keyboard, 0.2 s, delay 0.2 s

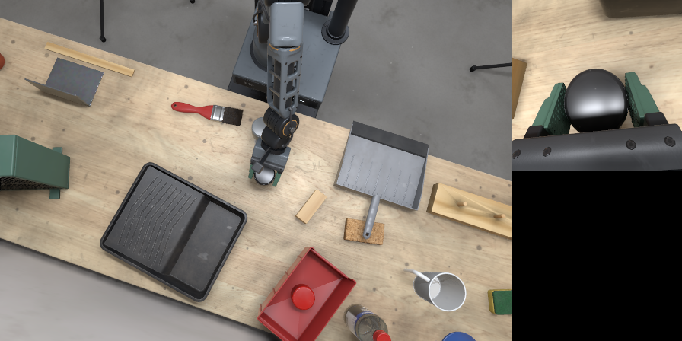R 24 1106 160, -22 72 -66, -95 0 32, 62. Camera 1173, 0 99 16, 100 0 0

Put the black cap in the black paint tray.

> a6 r9 s6 q1 x4
